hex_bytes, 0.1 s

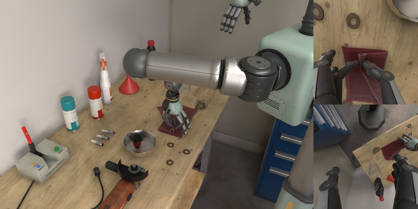R 358 441 1231, 0 100 0, -78 0 -63, 126, tips 0 -75 145, 23 74 147, 0 74 147, -23 74 147. L 67 844 1021, 0 100 1, -91 -1 42, 3, tips 0 1 144, 23 -78 145, 0 -20 145, -23 -78 145. Camera 1780, 0 58 81, 100 0 0

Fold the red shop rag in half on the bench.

7FC7FD80280080080000080080080080080080080080080080080080081E7D480B800800800FFF800800800800800800800800800800800800
